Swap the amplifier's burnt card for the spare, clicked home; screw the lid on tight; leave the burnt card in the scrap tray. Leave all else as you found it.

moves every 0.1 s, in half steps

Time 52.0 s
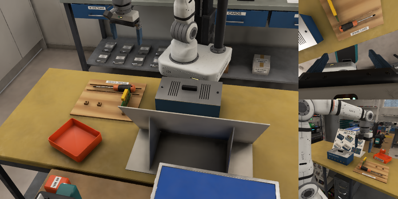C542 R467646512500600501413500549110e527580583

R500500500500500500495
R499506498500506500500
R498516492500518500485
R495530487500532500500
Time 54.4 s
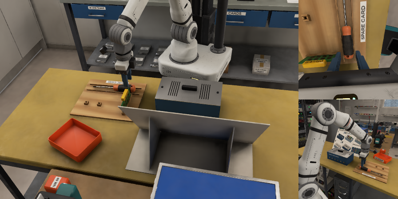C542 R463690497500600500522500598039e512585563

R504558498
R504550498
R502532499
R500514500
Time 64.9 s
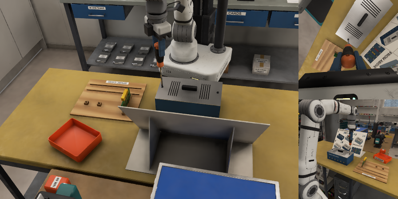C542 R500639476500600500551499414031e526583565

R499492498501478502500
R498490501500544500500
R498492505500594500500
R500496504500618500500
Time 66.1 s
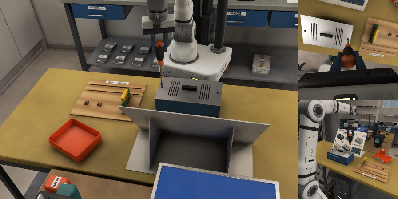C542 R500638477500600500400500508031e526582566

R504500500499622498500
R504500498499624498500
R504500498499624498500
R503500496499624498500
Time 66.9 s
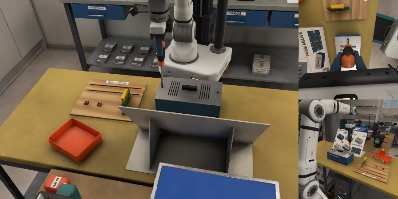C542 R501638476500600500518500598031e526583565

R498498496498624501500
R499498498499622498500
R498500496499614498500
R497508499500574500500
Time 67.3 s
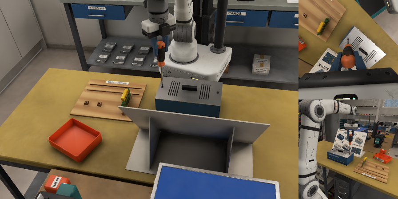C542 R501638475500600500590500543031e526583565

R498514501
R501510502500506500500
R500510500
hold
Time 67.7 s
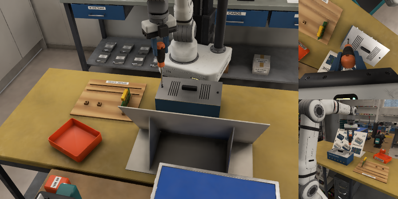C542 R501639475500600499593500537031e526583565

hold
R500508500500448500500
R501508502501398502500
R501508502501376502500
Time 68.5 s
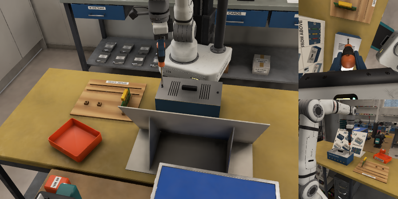C542 R501639476500600499484501599031e526582566

R497508504503374501500
R497508504501374502500
R496508502501374502500
R496508502502374504500
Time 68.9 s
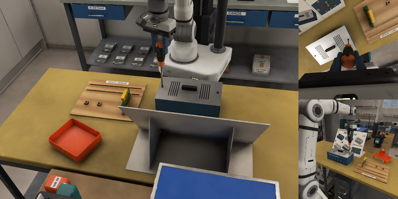C542 R501639477500600499413501549031e526582567

R496508500502374504500
R494508501501374502500
R493508499501376502500
R495508498502376504500
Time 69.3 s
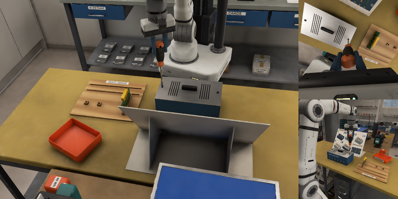C542 R500639477501600499407500464031e526582567

R496506497502374504500
R496508497502374504500
R495508496502374504500
R498508496502374504500
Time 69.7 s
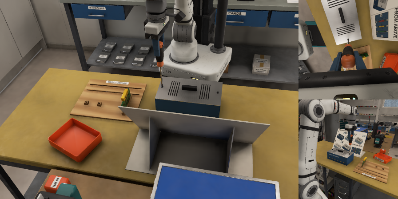C542 R500639476501600499460500408031e526583566

R498508496501374502500
R500508496499374503500
R500506496499382503500
R500500496501424502500
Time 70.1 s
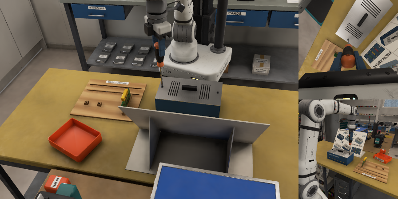C542 R500639476500600499545499411031e526583565

R499494498501478502500
R498492501500542500500
R497494504498592501500
R500498504500618500500
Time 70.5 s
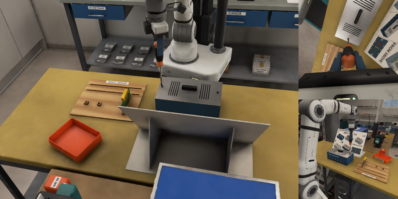C542 R499638476500600500525499403031e526583565

R502498504500622500500
R502498504502622499500
R500500504501624497500
R502500504499624498500
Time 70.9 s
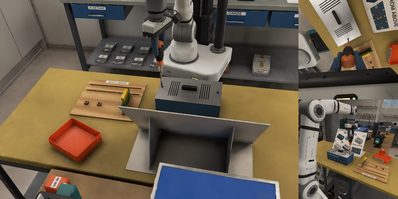C542 R499638476500600500440500420031e526583566

R504500503500624500500
R505500502500622500500
R503500501501622497500
R503500501501624497500
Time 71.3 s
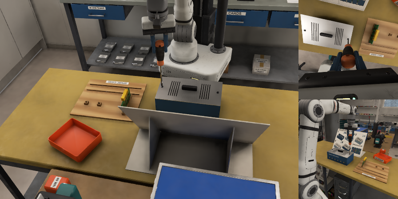C542 R500638477500600500400500507031e526582567

R504500500500624500500
R504500498500622500500
R504498498499622498500
R501500497499624498500
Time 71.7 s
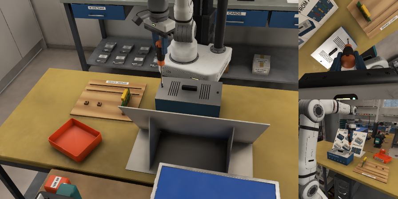C542 R501638476500600500443500582031e526582566

R503500496500624500500
R501500497500624500500
R501500497499624498500
R498500496499624498500
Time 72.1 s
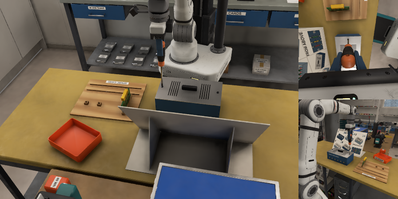C542 R501639476500600500529500596031e526583566

R498498496499622498500
R498498496500622500500
R497500499500616500500
R497506499500574500500
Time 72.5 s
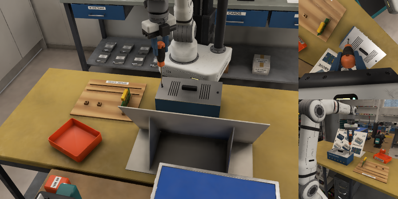C542 R501639475500600500590500543031e526583565

R500510500500520500500
R501508502501456502500
R503508501501406502500
R501508502501380502500
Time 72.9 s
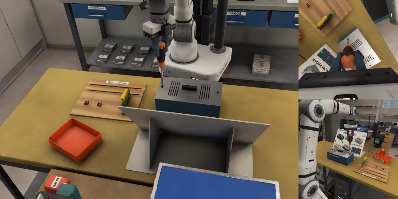C542 R501639475500600499567501574031e526583565

R502508504501374502500
R500508504501374502500
R499508503503376501500
R497508504503376501500
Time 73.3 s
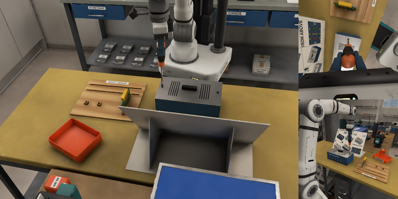C542 R501639476500600499485501599031e526582566

R497508504503374501500
R497508504501374502500
R496508502502374504500
R496508502502374504500
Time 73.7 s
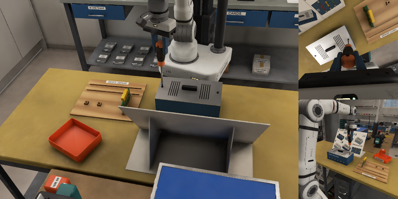C542 R501639477500600499419501559031e526582567

R496506500502374504500
R494508501501374502500
R493508499502376504500
R495506498502376504500
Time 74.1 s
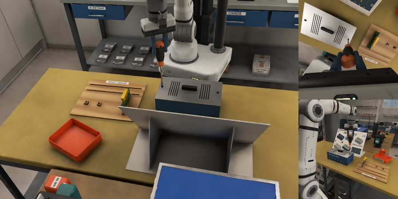C542 R500639477501600499407500463031e526582567

R495506496502374504500
R495506496502374504500
R496508497501374502500
R498508496499374503500
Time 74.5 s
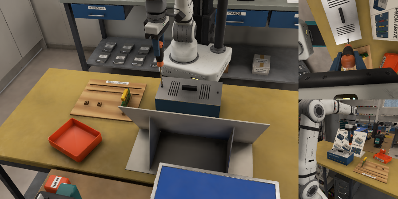C542 R500639476501600500460500408031e526583566

R498508496499374503500
R500508496500374504500
R500506496502382504500
R500500496501424502500
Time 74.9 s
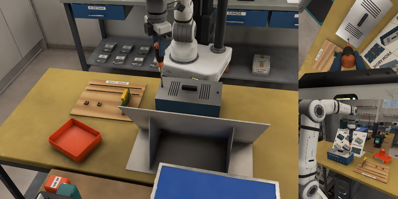C542 R500639476500600500545500411031e526583565

R499494498
hold
hold
hold
hold
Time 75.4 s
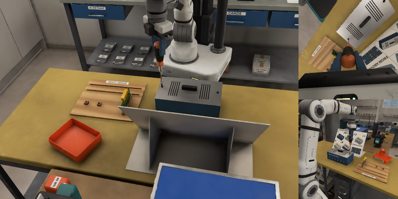C542 R500638475500600500556500417031e526583565

R499498503500548500500
R499496503500598500500
R500498504500622500500
R500498504499622498500
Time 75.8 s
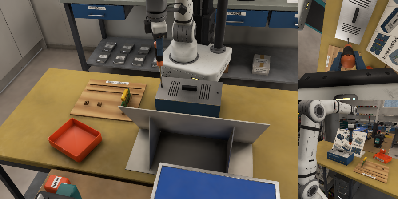C542 R499638476500600500503500400031e526583565

R500500504499622498500
R500500504501624497500
R504500503502624499500
R504500503502622499500
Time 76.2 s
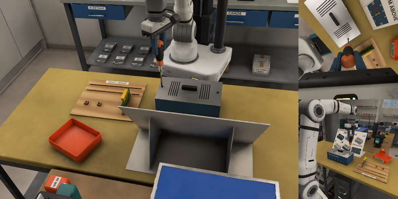C542 R500638477500600500424500435031e526583566

R504500503500622500500
R503500501500624500500
R504498500499624498500
R504500500499624498500
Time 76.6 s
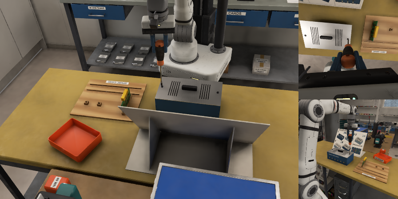C542 R500638477500600500400500507031e526582567

R502500499499624498500
R503500496500622500500
R503500496500622500500
R503500496499624498500
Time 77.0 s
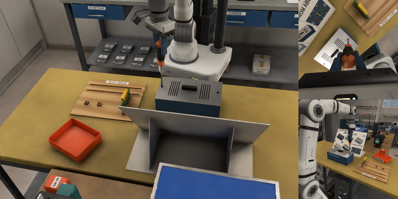C542 R501638476500600500443500582031e526582566

R501498497499624498500
R501498497499624498500
R499500498500622500500
R499500498500622500500
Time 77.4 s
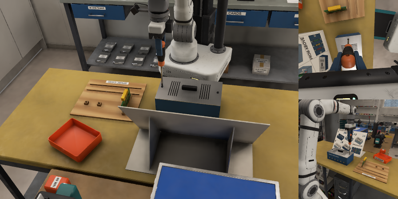C542 R501638476500600500539500592031e526583566

R498500496499624498500
R498500496499616498500
R497506499500574500500
R498510501500520500500
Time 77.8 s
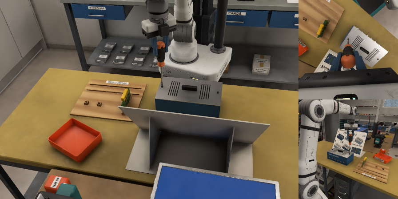C542 R501639475500600500592500540031e526583565

R501508502500456500500
R501510502501404502500
R503508501501380502500
R502508504501376502500
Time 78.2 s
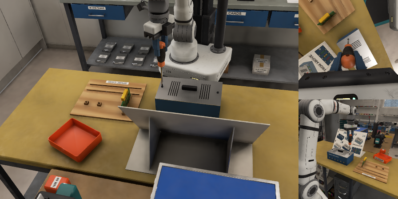C542 R501639476500600499558501581031e526583566

R499508503503374501500
R499508503503374501500
R499508503501374502500
R497508504501374502500
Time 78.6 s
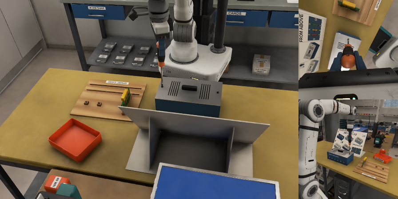C542 R501639476500600499473501596031e526582567

R497508504501374502500
R496508502501376502500
R496508502502376504500
R496508500502374504500
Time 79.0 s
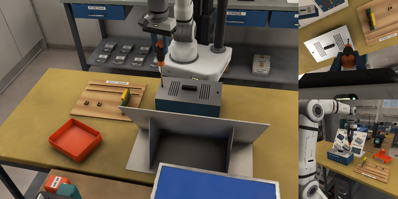C542 R501639477500600499413501550031e526582567

R495508498502374504500
R493508499501374502500
R495508498501374502500
R496508497502374504500
